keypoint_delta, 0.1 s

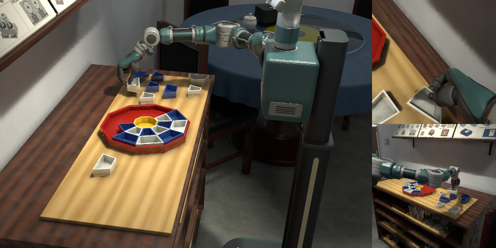R -225 874 1892, -1 100 0, -98 -1 -18, 0, tips 15 41 125, 23 55 125, 7 54 125, -10 40 61, -21 40 55. Base. Camera 944, 1 49 87, 100 -3 0

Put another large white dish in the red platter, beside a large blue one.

R510471481507500503499500498t502520491i498491496m498491495r500501498l500500499 B500500500
